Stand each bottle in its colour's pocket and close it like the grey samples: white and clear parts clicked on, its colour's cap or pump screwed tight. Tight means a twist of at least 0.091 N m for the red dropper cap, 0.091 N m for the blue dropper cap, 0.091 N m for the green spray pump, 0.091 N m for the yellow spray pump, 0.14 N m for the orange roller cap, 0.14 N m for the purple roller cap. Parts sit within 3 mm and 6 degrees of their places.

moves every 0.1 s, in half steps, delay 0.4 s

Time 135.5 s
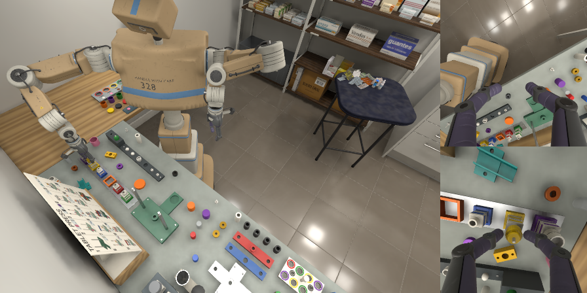C553 R338748415500600500408500540031t500476646i500523646e307647446 L502694416500600500537499407037t500527646i500473647e550606434

R500498502t500505500i500495500
R499500504
hold
R502498502500508500500i500499500
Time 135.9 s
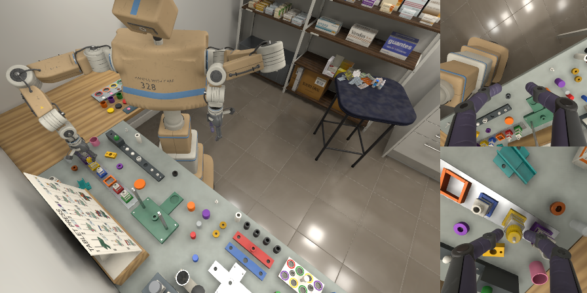C553 R338748415500600500402500518031t500476646i500523646e307646446 L502694416500600500537499407037t500527646i500473647e550606434

R502498502500548500500t500507498i500490497
R502498502500594500500t500514495i500479492
R500498502500618500500t500519492i500472487
R502496500500622502500
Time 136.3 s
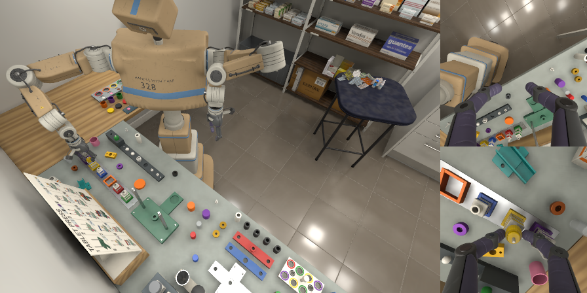C553 R337748415500600500402500519024t500479646i500520647e307647446 L502694416500600500537499407037t500527646i500473647e550606434

R502496502500622502500t500520492i500472487e503500495
R502496502500622500500t500519492
R502498502500624500500
R502498502500626500500
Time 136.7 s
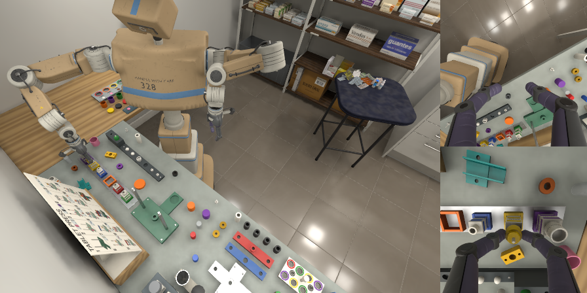C553 R337749415500600500442500581020t500481645i500518646e306648447 L502694416500600500537499407037t500527646i500473647e550606434

R502498502500626502500
R502496502500626500500
R502496500500624500500
R502498502500622500500e503500495
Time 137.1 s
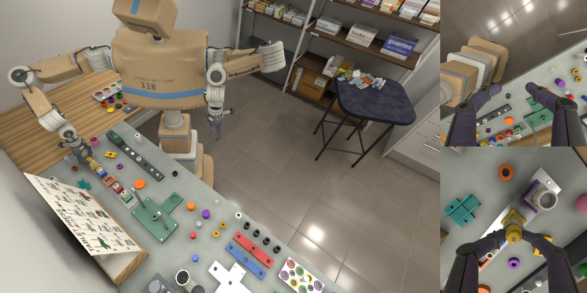C553 R337749415500600500513500599020t500482645i500518646e306648447 L502694416500600500537500407037t500527646i500473647e550606434

R502498502500626502500
R502496502500622500500
R502498502500624500500
R502498500500624500500
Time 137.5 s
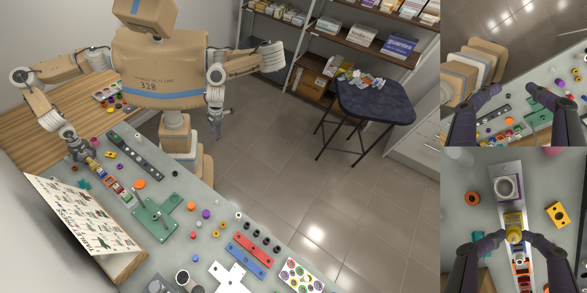C553 R337749415500600500590500544020t500482645i500518646e306650448 L502694416500600500537499407037t500527646i500473647e550606434

R502498502500626500500
R502496502500624500500
R502496502500624502500e503500495
R502498502500622502500
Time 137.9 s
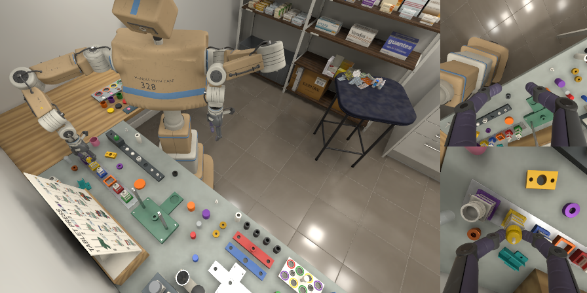C553 R337749415500600500595500469020t500482645i500518646e306651448 L502694416500600500537499407037t500527646i500473647e550606434

R502498502500626500500
R502498502500618500500t500514494i500479491
R500496502500576500500t500505499i500492498
R502494502500532500500t500499500i500501500
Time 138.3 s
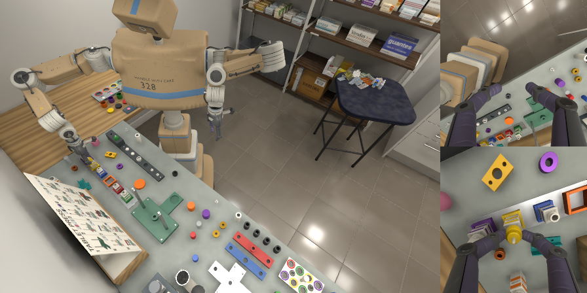C553 R337749415500600500528500404020t500482645i500518646e306652448 L502694416500600500537499407037t500527646i500473647e550606434

Rt500497500i500503500
R502496500500492500500t500496500i500504500
R502496502500450500500
R502496502500406500500e504492491
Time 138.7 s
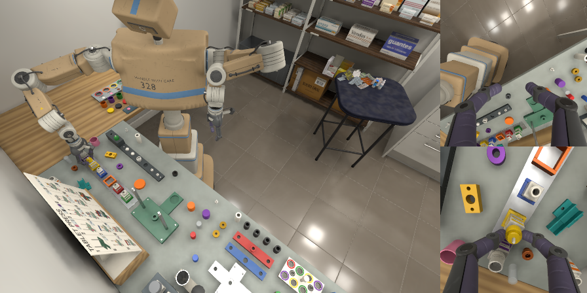C553 R337749415500600500473500404022t500480646i500519646e306653449 L502694416500600500537499407037t500527646i500473647e550606434

R502498502500382500500
R502498500500376500500t500499500i500501500
R502498502500376500500
R502496502500376500500
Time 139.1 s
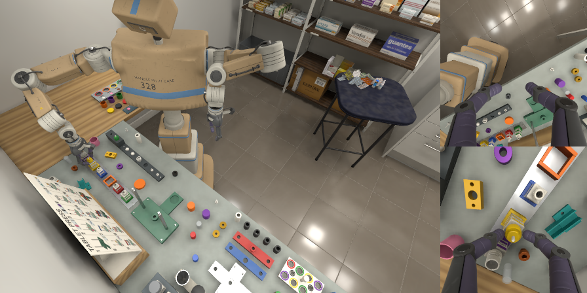C553 R337749415500600500494500400029t500477646i500522646e306653449 L502694416500600500537499407037t500527646i500473647e550606434

R502496502500378500500
R502496502500376498500e501494496
R502496502500378498500
R502496502500378500500
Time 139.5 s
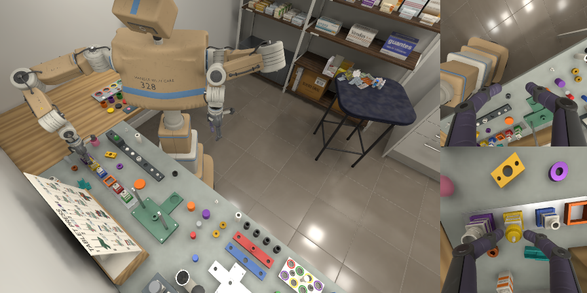C553 R337749415500600500572500430031t500476646i500523647e306652448 L502694416500600500537499407037t500527646i500473647e550606433

R502498502500376500500e504492491
R502498502500376500500
R502496502498374500500
R502496502500378500500
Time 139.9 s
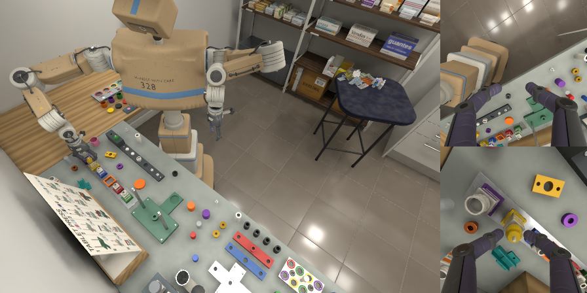C553 R337749415500600501600500510031t500476646i500523647e306651448 L502694416500600500537499407037t500527646i500473647e550606434

R502496502500378500500
R502498502500378500500e504490491
R502498502500374500500
R502496500500382500500
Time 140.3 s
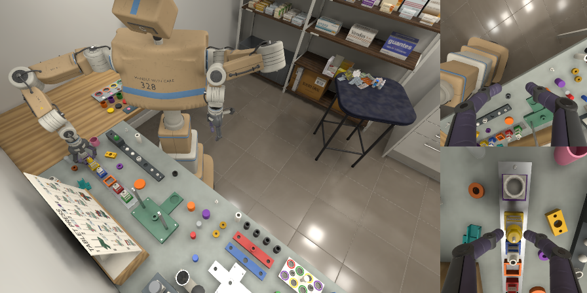C553 R337749415500600500556500583031t500476646i500523647e306650447 L502694416500600500537499407037t500527646i500473647e550606434

R502496502500422500500
hold
hold
hold
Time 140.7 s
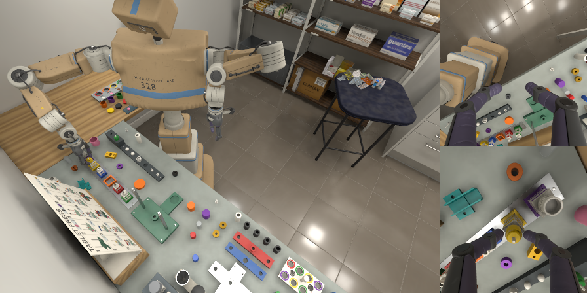C553 R337749415500600500474500597031t500476646i500523647e307648446 L502694416500600500537499407037t500527646i500473647e550606434

R502498502t500505500i500495500
R502500502
Rt500505500
R502498502500506500500t500501500i500499500
R502498502500540500500t500507497i500489496
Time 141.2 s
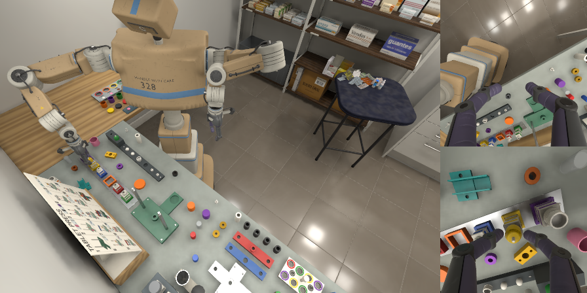C553 R337749415500600500453500588031t500476646i500523647e307648446 L502694416500600500537499407037t500527646i500473647e550606434

R502498502500578500500t500514494i500479491
R502498502500598500500t500520492i500472487
R502496502500604500500
R502496502500604500500e500502500
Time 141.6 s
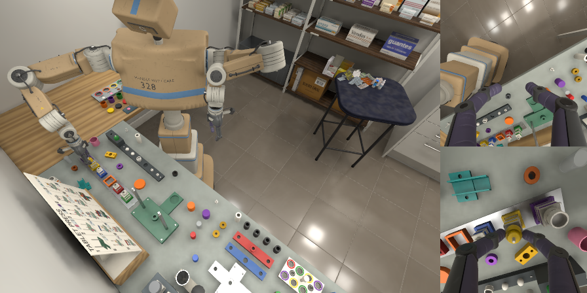C553 R337749415500600500456500590025t500480646i500521647e307648446 L502694416500600500537499407037t500527646i500473647e550606434

R502496502500602502500i500473488
R502498502500602502500
R502498502500604500500
R502498502500604500500
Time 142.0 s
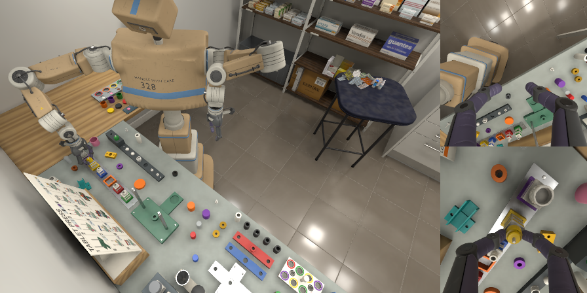C553 R337749415500600500532499595020t500482645i500519646e306650447 L502694416500600500537499407037t500527646i500473647e550606434

R502496500500604500500e503500495
R502496502500604500500
R502496500500604500500
R502498502500604502500
